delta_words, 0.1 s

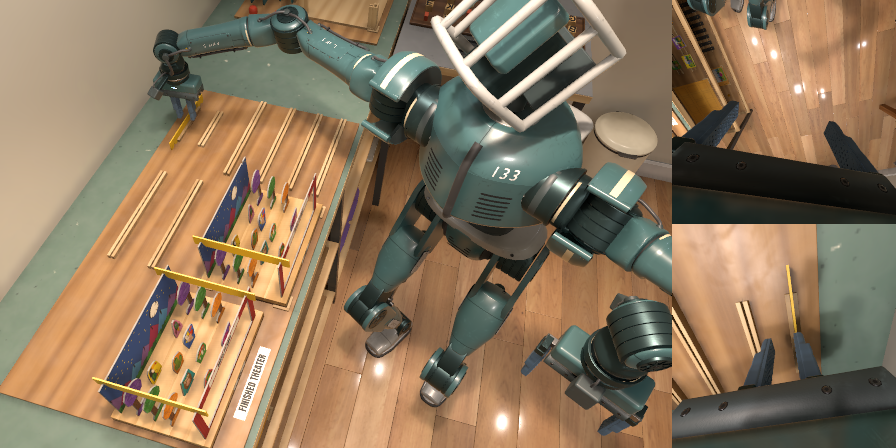R -367 975 1053, 1 100 -1, -98 1 20, 26. L 349 718 228, 0 100 0, 74 0 -68, 110. Base. Camera 1046, 3 81 58, 100 -4 0

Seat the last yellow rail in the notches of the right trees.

R left 10 down 10 away 21 tipaway 1 cw 4 L right 0 B500500500
